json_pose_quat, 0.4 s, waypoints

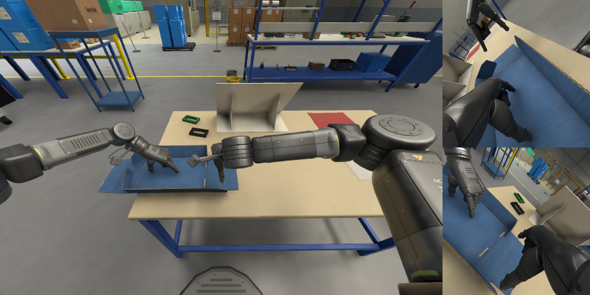R 469 13 100, 7 4 -100, 96 26 7, 71, tips 15 -12 123, 15 104 124, 6 44 74, -10 40 66, -21 39 59. L 510 244 14, 0 -1 -100, -1 100 -1, 67, tips 15 10 123, 15 -100 125, 6 -44 74, -10 -40 67, -21 -39 60. Base. Head 0 39. Camera 121 0 534, 72 0 -70, 0 -100 0
{"right": {"position": [0.469, 0.013, 0.100], "rotation": [0.014, 0.608, 0.793, 0.036], "gripper": 0.071, "thumb": [0.015, -0.012, 0.123], "index": [0.015, 0.104, 0.124], "middle": [0.006, 0.044, 0.074], "ring": [-0.010, 0.040, 0.066], "little": [-0.021, 0.039, 0.059]}, "left": {"position": [0.510, 0.244, 0.014], "rotation": [0.002, -0.003, 1.000, -0.006], "gripper": 0.067, "thumb": [0.015, 0.010, 0.123], "index": [0.015, -0.100, 0.125], "middle": [0.006, -0.044, 0.074], "ring": [-0.010, -0.040, 0.067], "little": [-0.021, -0.039, 0.060]}, "base": [0.000, 0.000, 0.000], "head": [0.000, 0.682]}

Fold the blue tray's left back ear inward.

{"right": {"position": [0.434, 0.019, 0.106], "rotation": [0.105, 0.567, 0.802, 0.155], "thumb": [0.015, -0.011, 0.123], "index": [0.015, 0.106, 0.124], "ring": [-0.010, 0.040, 0.067]}, "left": {"position": [0.508, 0.246, 0.008], "rotation": [0.000, -0.003, 1.000, 0.000], "gripper": 0.051, "thumb": [0.016, 0.007, 0.123], "index": [0.016, -0.091, 0.127], "ring": [-0.010, -0.040, 0.066], "little": [-0.021, -0.039, 0.059]}}
